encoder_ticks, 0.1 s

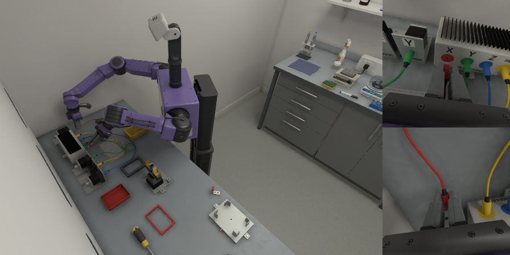R joints 99 23 57 60 93 74 160, 653 -186 900, 10 6 -99, -50 87 0, 14. L joints 105 -13 49 87 30 104 105, 543 -4 918, 73 43 -53, 51 -86 0, 13. Torso joints 775. Base. Camera 192 1000 1933, -16 -70 -69, -98 20 3
3169,2306,2694,2729,3101,2885,3868,14,3238,1904,2603,3036,2388,3227,3243,13,775,0,0,2048

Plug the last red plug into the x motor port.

3170,2306,2694,2729,3101,2886,3868,0,3232,1906,2600,3029,2385,3221,3243,0,775,0,0,2048
